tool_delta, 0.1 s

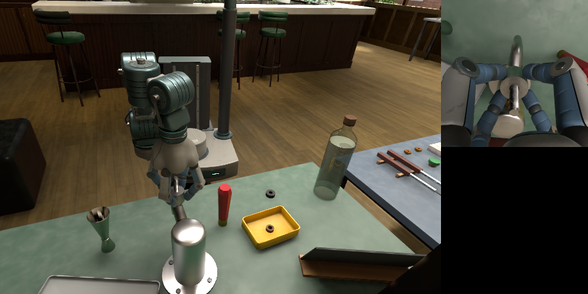R -90 457 490, -1 100 0, 96 1 -27, 38, tips 0 -28 157, 29 0 157, 0 28 157, -28 0 157. Base. Camera 1556, 2 55 84, 100 -4 0

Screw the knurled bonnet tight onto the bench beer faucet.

R499500494499501499514t500494500i507500500m500507500r493500500 B500500500
